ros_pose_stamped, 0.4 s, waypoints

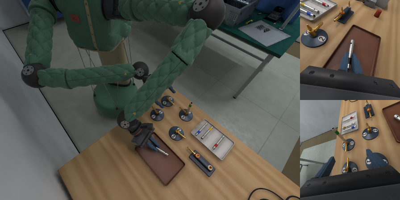R 485 590 101, 21 76 -62, 86 -44 -25, 96. L 728 577 20, 26 72 -64, 94 -33 0, 12. Camera 946 575 735, -56 -10 -82, -20 98 2
right_pose: {position: {x: 0.4853, y: 0.5899, z: 0.1010}, orientation: {x: -0.793, y: -0.424, z: -0.302, w: 0.318}}
right_gripper: {position: 0.0964}
left_pose: {position: {x: 0.7283, y: 0.5772, z: 0.0203}, orientation: {x: -0.739, y: -0.524, z: -0.346, w: 0.244}}
left_gripper: {position: 0.0117}

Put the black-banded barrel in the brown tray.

right_pose: {position: {x: 0.4849, y: 0.5899, z: 0.1008}, orientation: {x: -0.792, y: -0.425, z: -0.300, w: 0.318}}
right_gripper: {position: 0.0504}
left_pose: {position: {x: 0.7284, y: 0.5773, z: 0.0205}, orientation: {x: -0.739, y: -0.524, z: -0.346, w: 0.244}}
left_gripper: {position: 0.0227}
